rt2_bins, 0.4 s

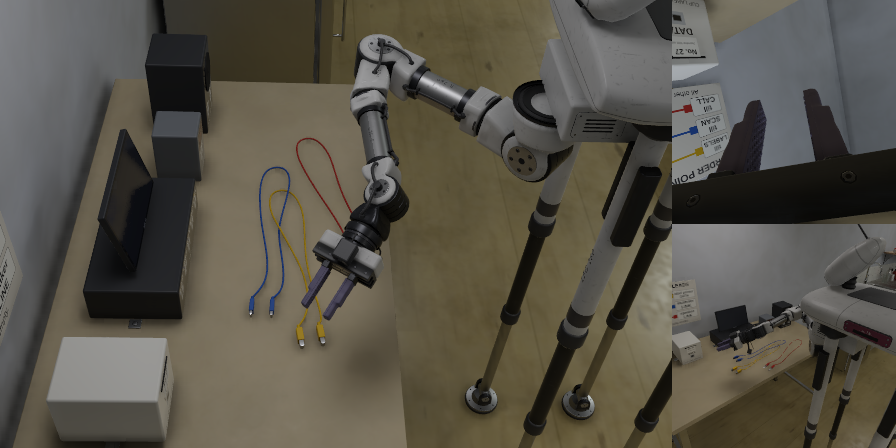R 650 315 219, 52 76 -39, -83 56 -2, 33. Base. Camera 689 1177 1304, -5 -70 -72, -100 2 4

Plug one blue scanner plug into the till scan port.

0 146 103 119 109 43 193 218 128 128 128
